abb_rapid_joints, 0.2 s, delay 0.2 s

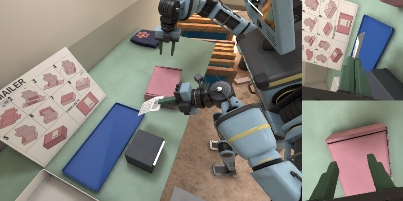R joints 150 21 -94 78 -68 99 -26, 564 -100 187, 0 0 -100, -99 11 0, 47. L joints 141 67 -89 135 49 -65 -22, 560 240 187, 87 -16 -46, -45 9 -89, 0. Torso joints 265. Base. Camera 546 629 641, 9 -65 -75, -99 -12 -2
T_ROB_R: MoveAbsJ [150.3,20.6,-94.1,77.5,-68.1,99.4,-25.6], vmax, fine, tool0;
T_ROB_R: g_MoveTo 47.2;
T_ROB_L: MoveAbsJ [140.8,66.9,-89.3,134.5,48.8,-65.2,-22.4], vmax, fine, tool0;
T_ROB_L: g_MoveTo 0.1;
Set_torso [265.2];
Set_base [0.0,0.0,0.0];

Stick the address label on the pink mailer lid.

T_ROB_R: MoveAbsJ [150.4,20.7,-94.1,77.6,-68.1,99.4,-25.6], vmax, fine, tool0;
T_ROB_L: MoveAbsJ [139.8,41.5,-89.1,126.7,43.1,-80.4,-7.3], vmax, fine, tool0;
T_ROB_L: g_MoveTo 0.2;
